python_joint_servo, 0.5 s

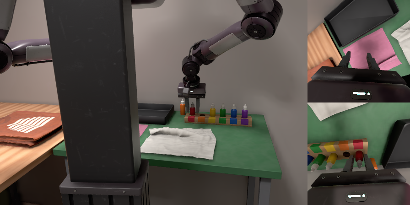R joints 30 34 -59 75 -39 -46 100, 515 -202 51, 31 -5 -95, 18 98 0, 31. L joints -5 25 -29 110 -29 -74 20, 413 125 145, 34 0 -94, -67 -71 -24, 50. Torso joints 933. Base. Camera -594 -161 416, 95 11 -29, 10 -99 -4
right.servo_j([0.518, 0.598, -1.026, 1.303, -0.677, -0.805, 1.741])
right.gripper.move(0.031)
left.servo_j([-0.092, 0.442, -0.502, 1.926, -0.507, -1.291, 0.348])
left.gripper.move(0.050)
torso.move(0.933)
base.move(0.000, 0.000, 0.000)

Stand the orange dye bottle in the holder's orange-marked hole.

right.servo_j([0.576, 0.620, -0.950, 1.408, -0.895, -0.841, 1.812])
right.gripper.move(0.050)
